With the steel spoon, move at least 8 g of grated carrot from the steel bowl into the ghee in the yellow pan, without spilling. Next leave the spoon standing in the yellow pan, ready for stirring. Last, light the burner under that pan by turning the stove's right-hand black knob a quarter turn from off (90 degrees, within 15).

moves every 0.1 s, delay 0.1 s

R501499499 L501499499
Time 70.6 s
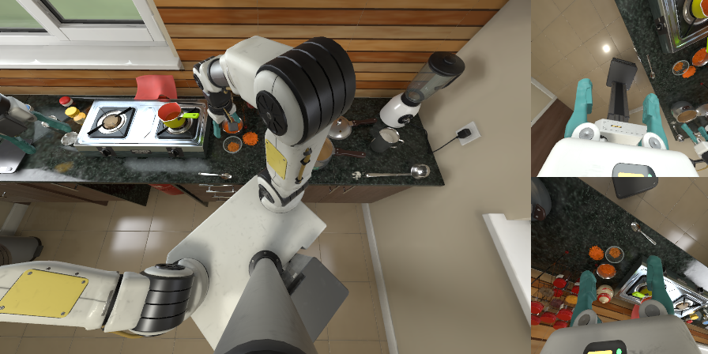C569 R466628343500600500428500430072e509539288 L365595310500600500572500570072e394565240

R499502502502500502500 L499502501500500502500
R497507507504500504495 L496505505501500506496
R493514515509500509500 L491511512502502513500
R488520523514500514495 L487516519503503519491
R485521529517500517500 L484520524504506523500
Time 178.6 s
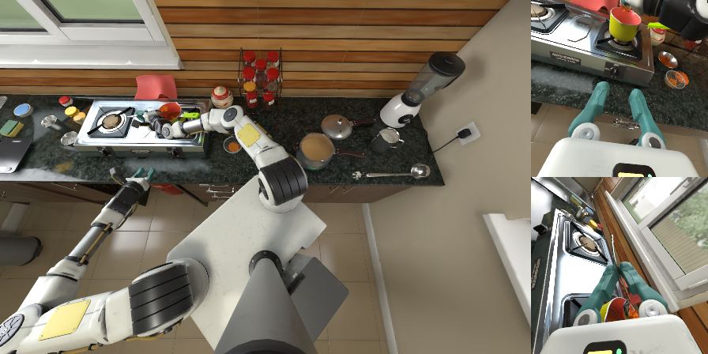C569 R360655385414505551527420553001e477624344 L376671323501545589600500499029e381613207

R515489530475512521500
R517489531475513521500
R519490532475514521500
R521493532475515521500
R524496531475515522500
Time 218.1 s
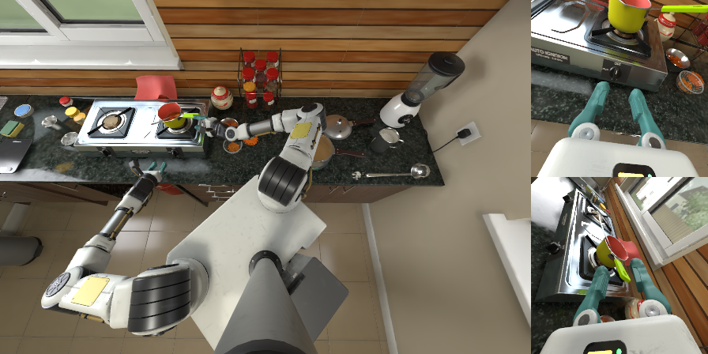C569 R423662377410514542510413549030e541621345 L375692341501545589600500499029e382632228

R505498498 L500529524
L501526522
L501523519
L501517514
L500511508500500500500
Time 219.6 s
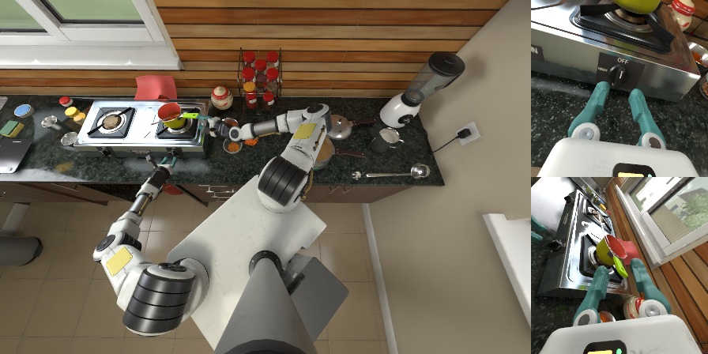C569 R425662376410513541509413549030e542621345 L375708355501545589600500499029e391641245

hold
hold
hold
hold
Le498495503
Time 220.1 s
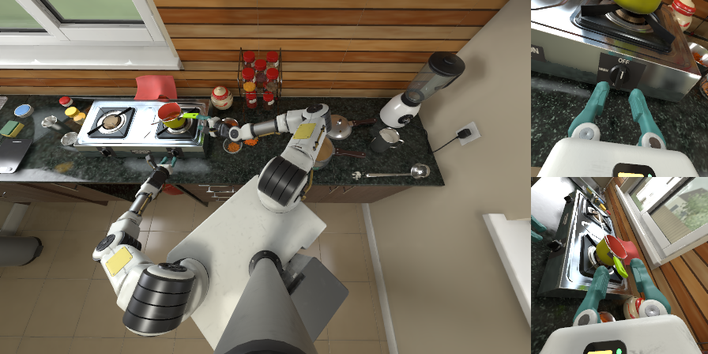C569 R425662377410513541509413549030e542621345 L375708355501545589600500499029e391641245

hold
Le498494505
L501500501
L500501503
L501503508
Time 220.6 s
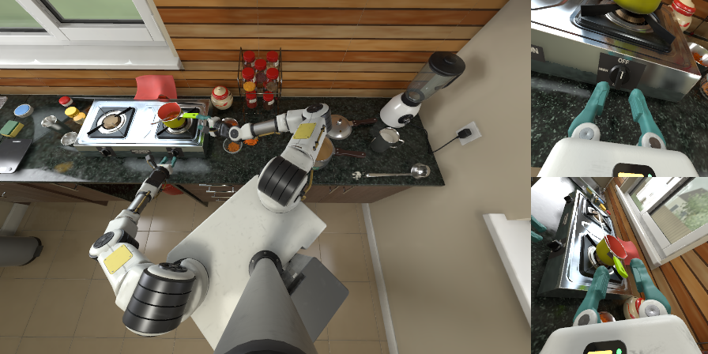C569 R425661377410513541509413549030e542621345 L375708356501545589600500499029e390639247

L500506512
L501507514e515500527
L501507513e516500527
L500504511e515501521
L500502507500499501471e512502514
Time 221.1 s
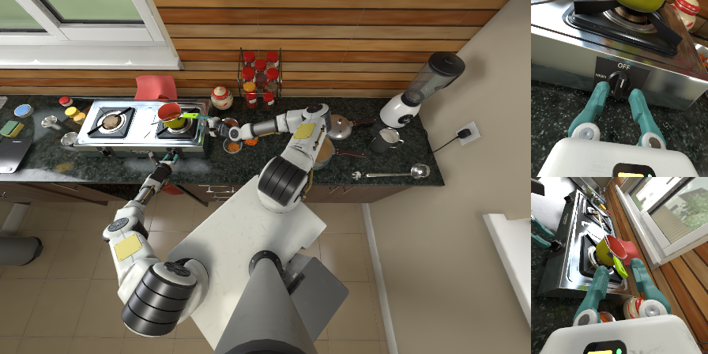C569 R425662376410513541509413549030e542621345 L375712362502545589600500498029e397640259

L500500502
hold
hold
hold
hold
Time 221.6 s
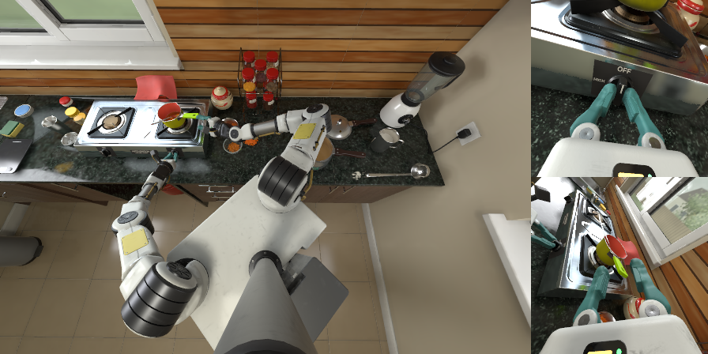C569 R425662376410513541509413549030e542621345 L375712364501545589600500499010e399640260

hold
hold
hold
hold
hold
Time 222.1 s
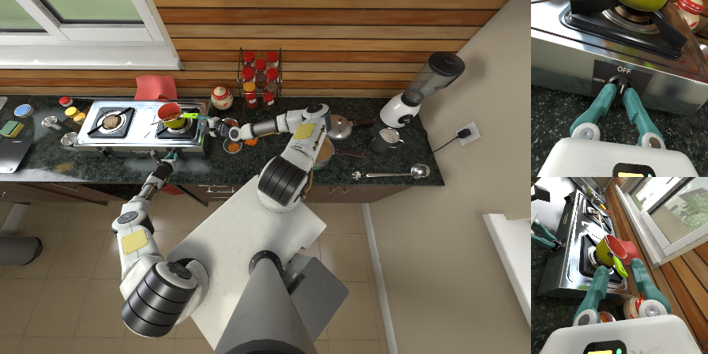C569 R425662376410513541509413549030e542621345 L375712364501545589600500499010e399640260

L500499498500498496500
L500499498500496492500
L500499498500493485500
L500499498500489478500
L500499498500486473500
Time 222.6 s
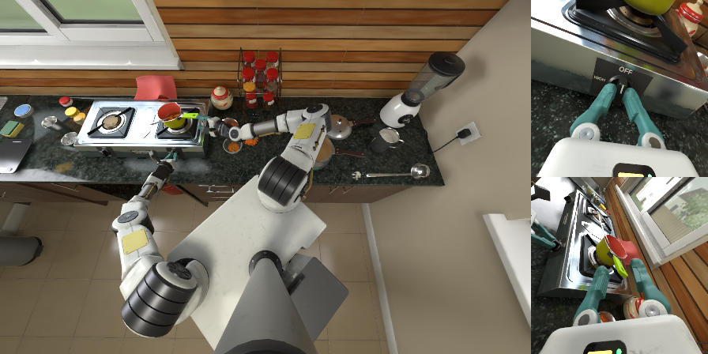C569 R425662376410513541509413549030e542621345 L375712364501545589599485507010e399640261

L500499498500485471500
L500499498500485470500
L500499498500485470500
L500499498500485470500
L500499498500485470500
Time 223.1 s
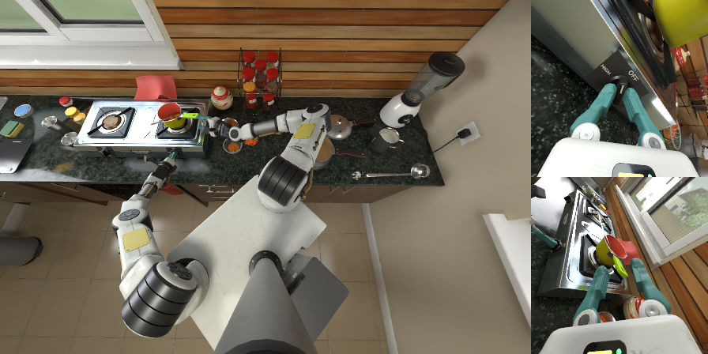C569 R425662376410513541509413549030e542621345 L375712364501545589573438530010e399639262

L500499498500485470500
L500499498500485470500
L500499498500485471500
L500499498499486473500
L500499498500489479500
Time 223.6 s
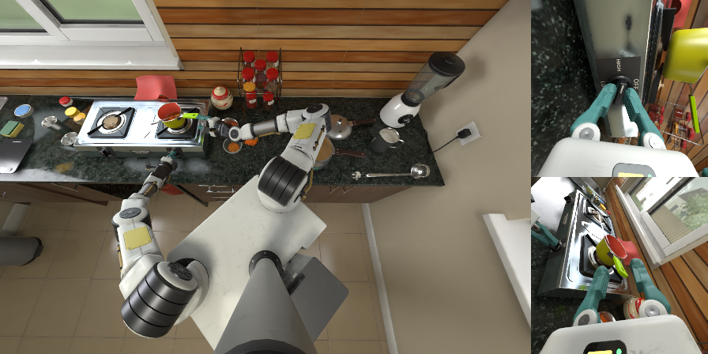C569 R425662376410513541509413549030e542621345 L375712364501545589522413544010e399638263

L500499498500492485500
L500499498500496492500
hold
hold
hold
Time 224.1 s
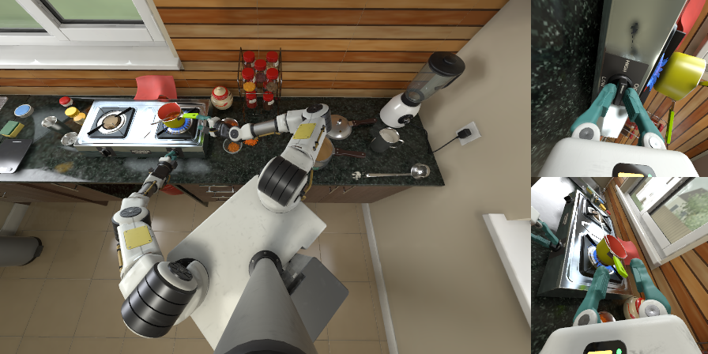C569 R425662376410513541509413549030e541621345 L375712364501545589500411545010e399637263

hold
hold
hold
hold
hold
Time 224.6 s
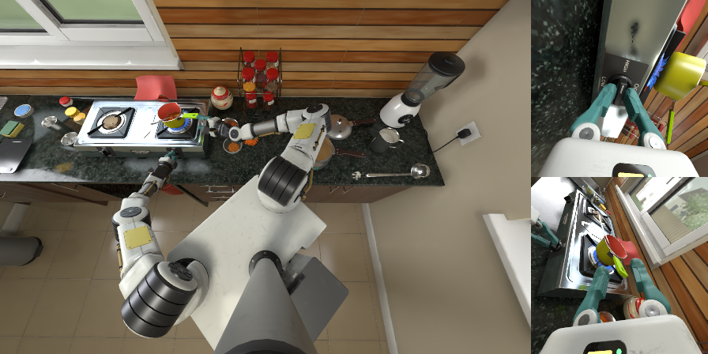C569 R425662376410513541509413549030e542621345 L375712364501545589501411545010e399637263

hold
hold
hold
hold
hold
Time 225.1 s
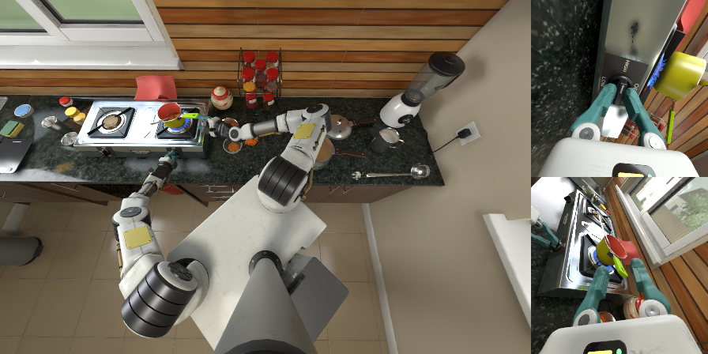C569 R425662376410513541509413549030e542621345 L375712364501545589501411545010e399637263

hold
hold
hold
hold
hold
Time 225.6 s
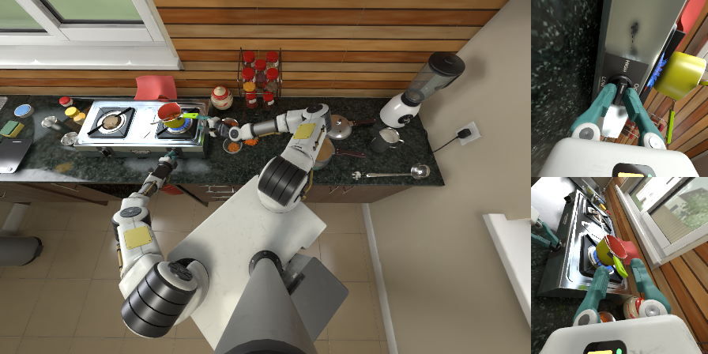C569 R425662376410513541509413549030e542621345 L375712364501545589501411545010e399637263

hold
hold
hold
hold
hold
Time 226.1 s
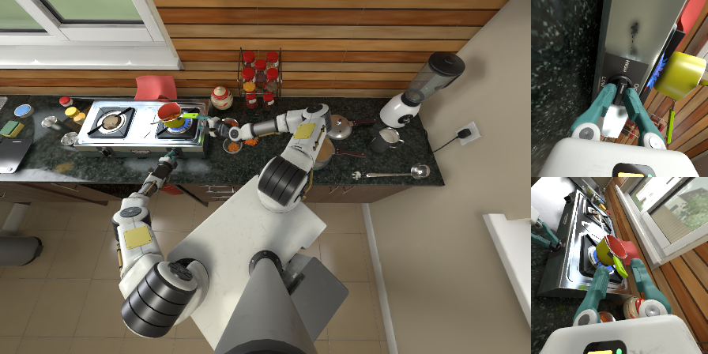C569 R425662376410513541509413549030e542621345 L375712364501545589501411545010e399637263

hold
hold
hold
hold
hold
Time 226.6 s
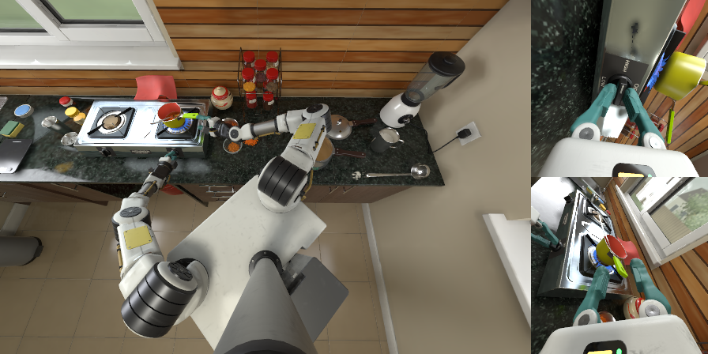C569 R425662376410513541509413549030e542621345 L375712364501545589501411545010e399637263

hold
hold
hold
hold
hold
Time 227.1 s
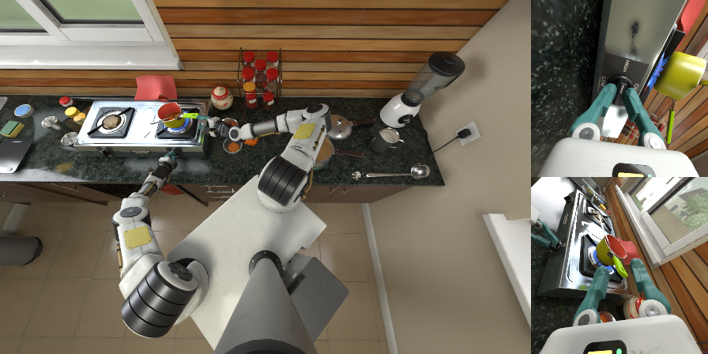C569 R425662376410513541509413549030e542621345 L375712364501545589501411545010e399637263

hold
hold
hold
hold
hold
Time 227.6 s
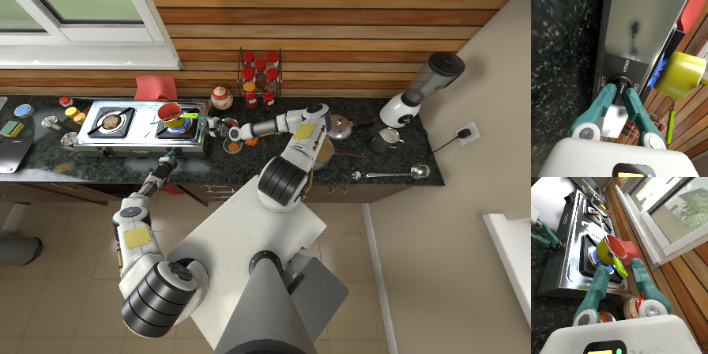C569 R425662376410513541509413549030e542621345 L375712364501545589501411545010e399637263

hold
hold
hold
hold
hold
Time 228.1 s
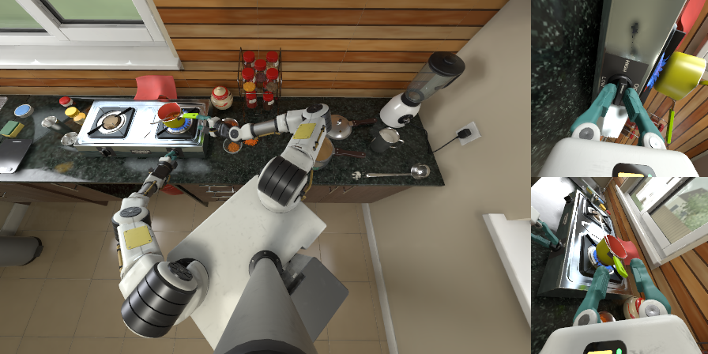C569 R425662376410513541509413549030e542621345 L375712364501545589501411545010e399637263

hold
hold
hold
L500499498500500500520
hold
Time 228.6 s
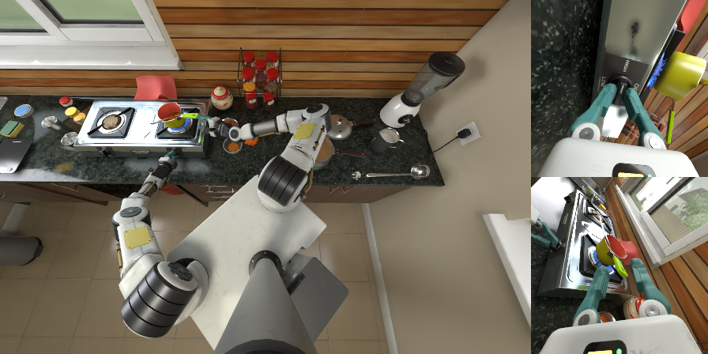C569 R425662376410513541509413549030e542621345 L375712364501545589501411545010e399637263

hold
hold
hold
hold
hold
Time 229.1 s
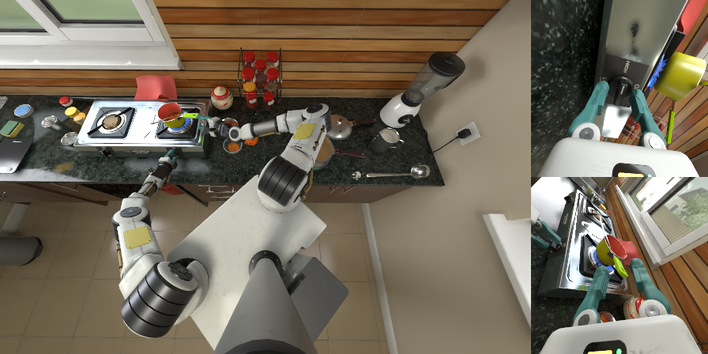C569 R425662376410513541509413549030e542621345 L375713364501545589501411545030e399637263

hold
hold
L500499499
R501499498 L500498497
R503499497 L501497494
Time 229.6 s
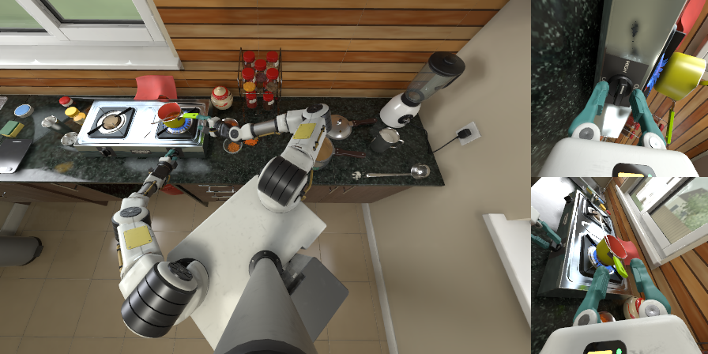C569 R425662376410513541509413549030e542621345 L375713364501545589501411545030e399637263

R505498495 L500494489
R508497492 L500492484
R511496490 L500488478
R513496489 L500484472
R514496488500500500500 L501479468
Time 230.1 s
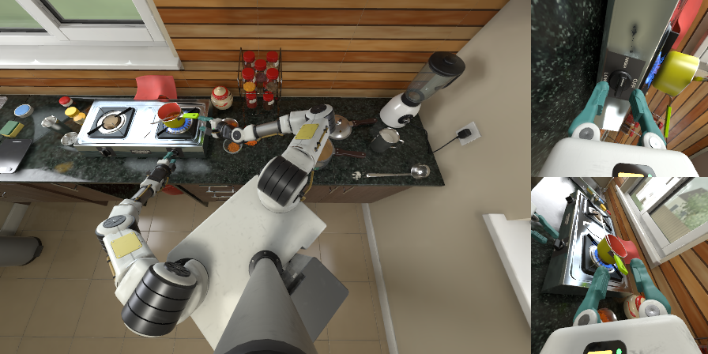C569 R429661374410514541509413549030e546619342 L375709357501545589501411545030e389634250

R514496488 L501476466
R514496488 L501473465
R512497490 L501471463
R510497492 L502471465
R507498495 L502474470
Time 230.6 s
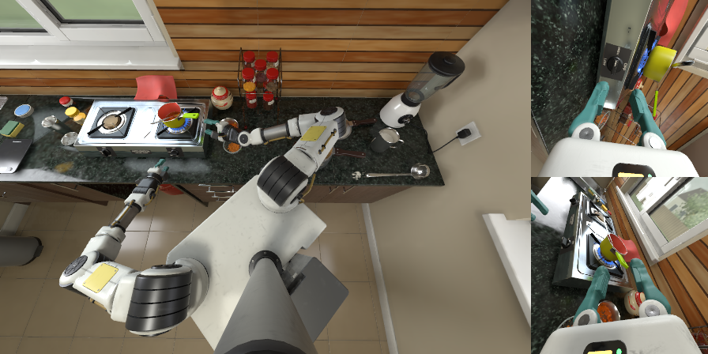C569 R436659369410514541509413549030e553618338 L374696339500545589501411545030e382632224

R504499497 L502481477
L502487484
L502492490
R500499499
hold
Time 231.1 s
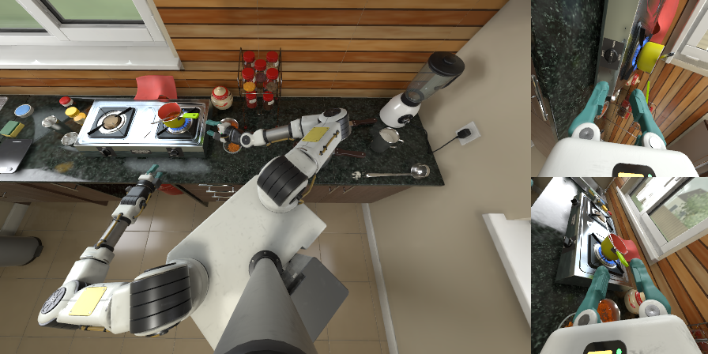C569 R437659368410514541509413549030e553618338 L375688331501545589501411545030e382629215

hold
hold
hold
hold
hold
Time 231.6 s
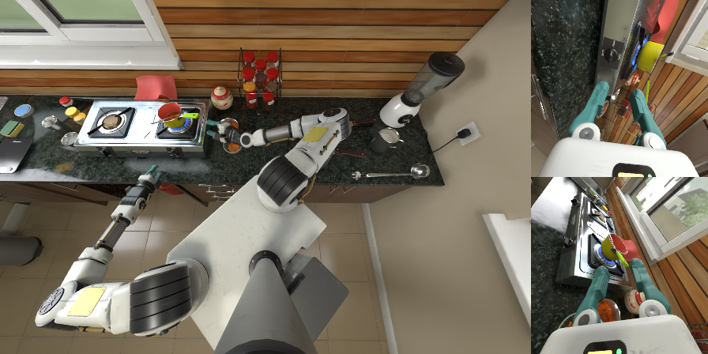C569 R437659368410514541509413549030e553617338 L375688331501545589501411545030e382628215

hold
hold
hold
hold
hold
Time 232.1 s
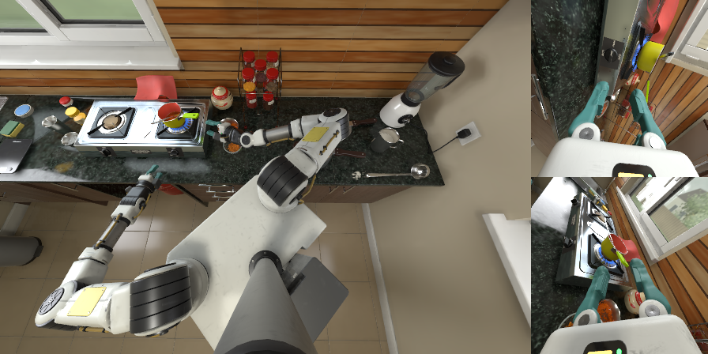C569 R437659368410514541509413549030e553617338 L375688331501545589501411545030e382628215

hold
hold
hold
hold
hold
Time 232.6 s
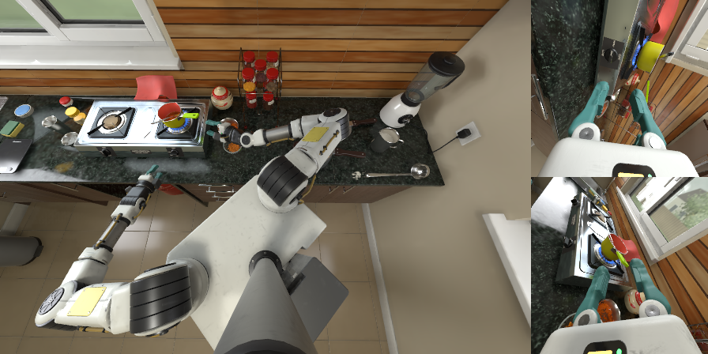C569 R437659368410514541509413549030e553617338 L375688331501545589501411545030e382628215

done
